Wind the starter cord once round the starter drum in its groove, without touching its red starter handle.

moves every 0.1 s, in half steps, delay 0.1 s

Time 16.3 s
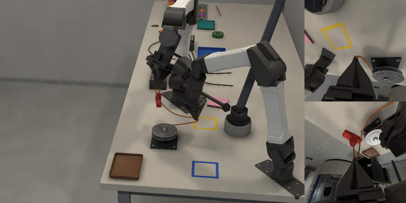C530 R505721654461588473577515438002 L544750649484592535451524416002

R474490325487454514500 L486490406504448499500
R465492323487448514500 L473490410500446502500
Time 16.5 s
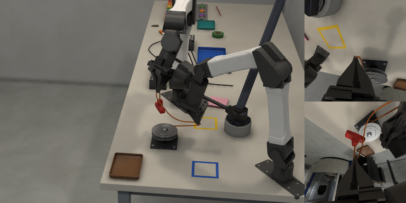C530 R504721643462587469582516445002 L543750642481592534462525411002

R461496324486444512500 L463494412497444505500
R459502325488442511500 L457496420496446507500
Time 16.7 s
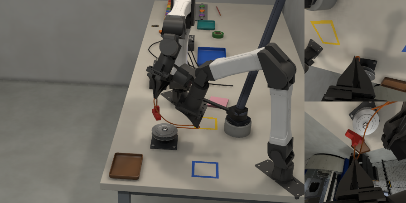C530 R501721631463586464587518454002 L541749635477592531474525407002

R457508323488442509500 L452496432496448509500
R456516321487442507500 L446494444497450511500
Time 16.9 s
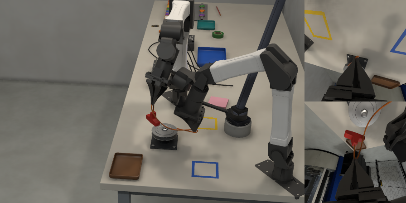C530 R498722621466585459591519465002 L538750630473593526485523404002

R461524324487444507500 L446492452499454511500
R470524343489448507500 L450494459500458508500
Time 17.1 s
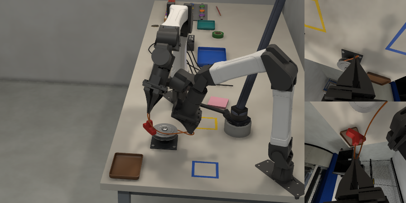C530 R495724608471584454595520475002 L534749627468592523495522403002

R477522363492454508500 L452494467502464508500
R486518390491462506500 L459496475501470506500
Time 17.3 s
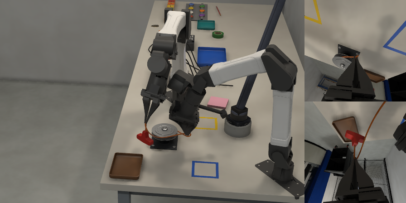C530 R493727598475583450597521485002 L531749624465591521503523403002

R491512416493468506500 L466498482500478502500
R496506443 L474498486500484500500
